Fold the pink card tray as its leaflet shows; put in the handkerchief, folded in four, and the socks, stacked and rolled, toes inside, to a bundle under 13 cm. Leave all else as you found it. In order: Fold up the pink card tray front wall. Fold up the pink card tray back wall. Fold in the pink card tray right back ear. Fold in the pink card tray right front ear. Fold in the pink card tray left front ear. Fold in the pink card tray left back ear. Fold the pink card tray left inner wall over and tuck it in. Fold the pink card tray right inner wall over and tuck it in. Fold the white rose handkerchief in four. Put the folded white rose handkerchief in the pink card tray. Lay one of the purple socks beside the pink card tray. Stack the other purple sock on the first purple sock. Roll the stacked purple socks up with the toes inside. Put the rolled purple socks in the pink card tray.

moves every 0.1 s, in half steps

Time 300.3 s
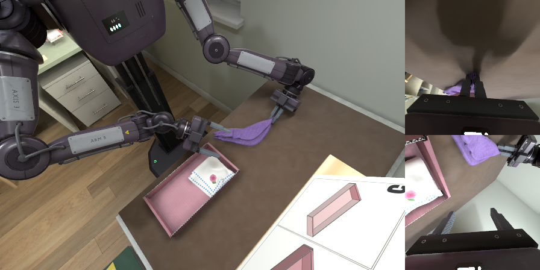C557 R498643329588542479544440567083e386581297 L551679374450574456566500425008e496603407

R505504484466488497503
R505504484466488497500
R505504484466488497500
R505506484466490497500
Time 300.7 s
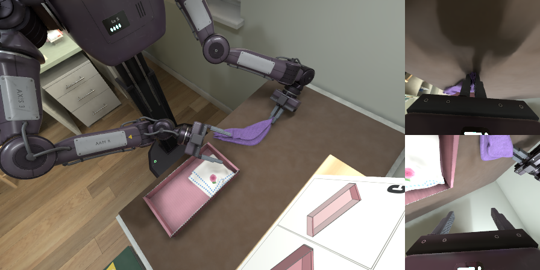C557 R499644325591534478536460584086e389581297 L551679374450574456566500425008e496604407

R503508484466490497500
R504508486466490499500
R505508484466492499503
R504508486468494497500
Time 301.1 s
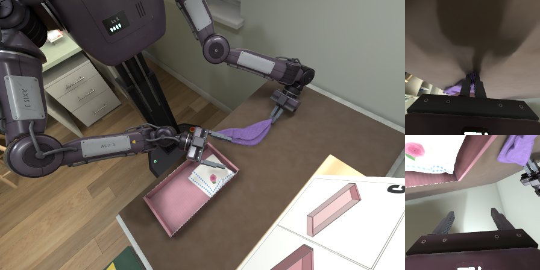C557 R501646321594526476529483594086e392582298 L551679374450574456566500425008e496603407

R502510490474494497500
R502506492480496499500
R502504494484498499500
R500502498
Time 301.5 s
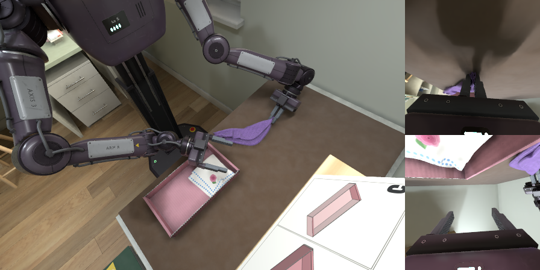C557 R502648319595521476525499597089e394584299 L551679374450574456566500425008e496604407

R498500498498500500500
hold
hold
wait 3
R498500504
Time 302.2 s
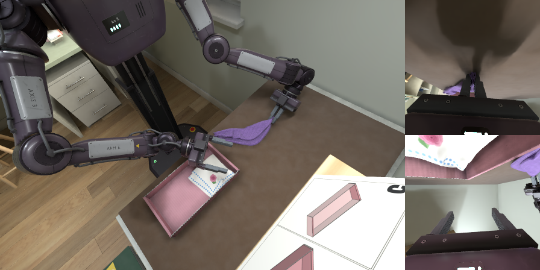C557 R502648319595521475525500597089e394584299 L551679374450574456566500425008e496604407

hold
hold
hold
L498494500504498498500
L500486500506496496500
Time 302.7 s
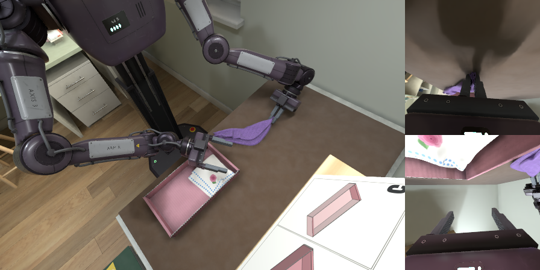C557 R502649319595521475525500597089e394584299 L551679374450575456566501425008e495604407

L500476498508496494500
L500468498510496492500
L500464496512494492500
L502460494512492492500
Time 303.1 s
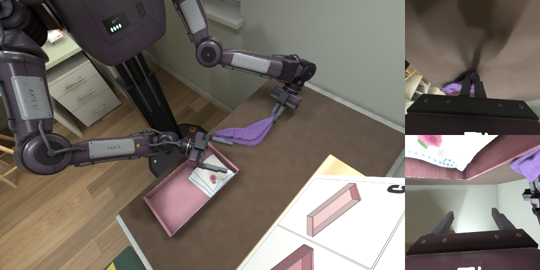C557 R502648319595521475525500597089e394584299 L551673373456581461569503428008e489606407

L502454490512492490500
L500448490512492488500
L500446488512490488500
L500446486510490488500
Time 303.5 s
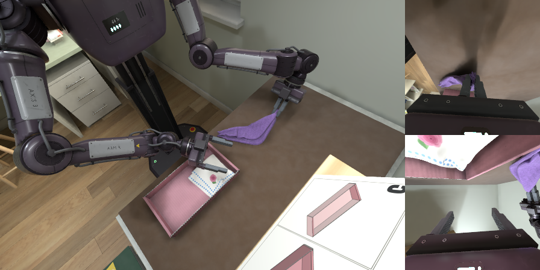C557 R502649319595521475525500597089e394584299 L552662371466588466575503433008e484608409

L500446486508492488500
L502446486508492488500
L503446484506490488500
L499448482504490490500
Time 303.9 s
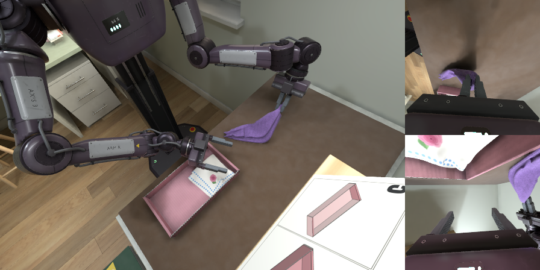C557 R502649319595521475525500597089e394584299 L552650367477593470579500439008e482610413

L499448482504490490500
L499446482504490488500
L497448480502492488500
L497448478500492488500
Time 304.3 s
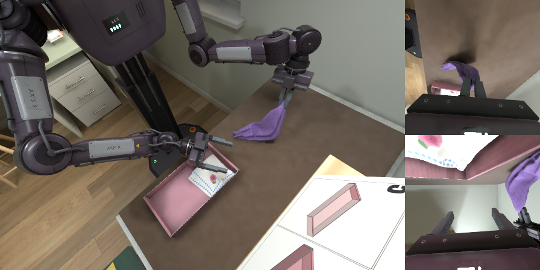C557 R502649319595521475525500597089e394584299 L552638362487595471583494445008e483611416

L495448476498490488500
L495448478498490490500
L493448476496492490500
L491448474494492490500
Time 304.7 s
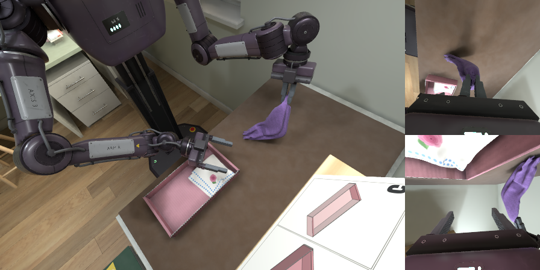C557 R502649319595521475525500597089e394584299 L551627357498595470586486451008e486611418

L491450474494490490500
L489450474494490490500
L487450472492492490500
L485452471490492492500
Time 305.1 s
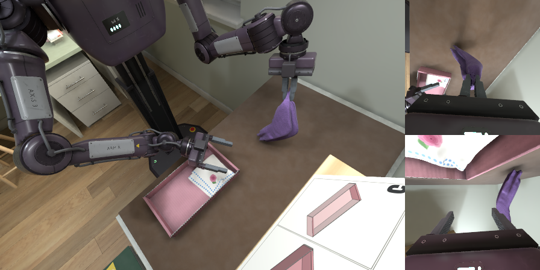C557 R502649319595521475525500597089e394584299 L549616350508594465588477458008e489610419

L483452469490492492500
L481454467490492492500
L479456467488494494500
L477458467486494496500
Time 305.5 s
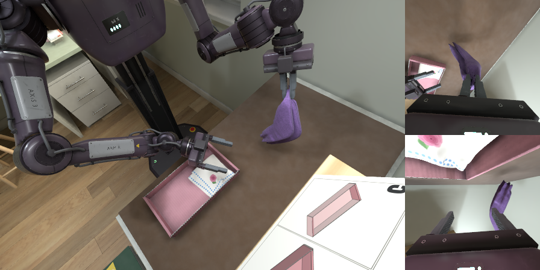C557 R501649319595521475525500597089e394584299 L545606343515590459588469465008e491609418

L473458465484494495500
L471460465484494495500
L469464467484494495500
L465466465484494497500
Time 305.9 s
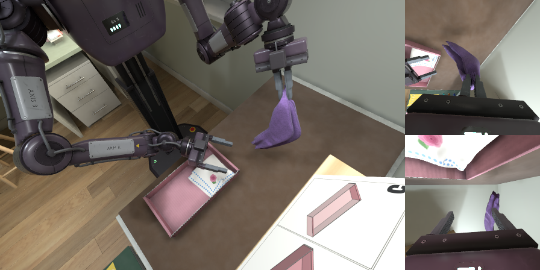C557 R501649319595521475525500597089e394584299 L539598336519585451589463472008e491609416

R500498502 L463468465482494499500
L463472465482496499500
L465478469484496499500
L467480473486496502500
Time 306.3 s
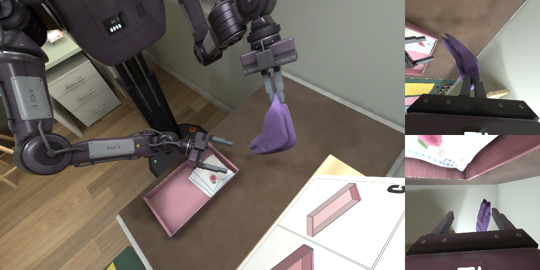C557 R502648319595521475525500597089e395584299 L532592327522578441589460481008e488609413

L469484477488498502500
L475488481488498502500
L478492485490498502500
L482494489494500500500
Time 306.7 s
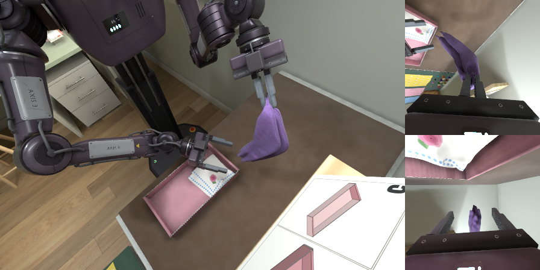C557 R502648319595521475525500597089e395584299 L525589322522572434591460487008e484609412

L490496496
L498498500498500500500
hold
hold
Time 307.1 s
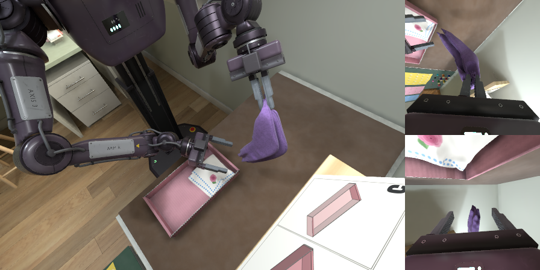C557 R502648319595521475525500597089e395584299 L524589320522571433590459487008e482610411

hold
hold
hold
hold
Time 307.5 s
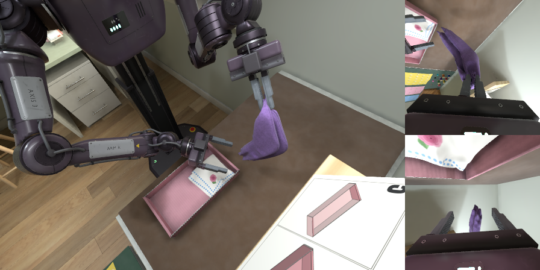C557 R502648319595521475525500597089e395584299 L524589320522571433590459487008e482610411

hold
hold
hold
hold
